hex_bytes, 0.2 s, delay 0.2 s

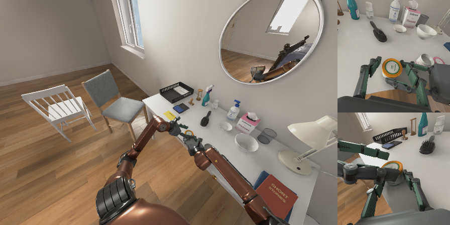R 162 748 528, -12 41 91, 99 0 13, 62. L 153 696 541, 77 59 24, 30 0 -95, 84. Camera 1531, 0 67 74, 100 0 0

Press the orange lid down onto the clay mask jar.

80080080080080080093B7DA80281A800800800B2F
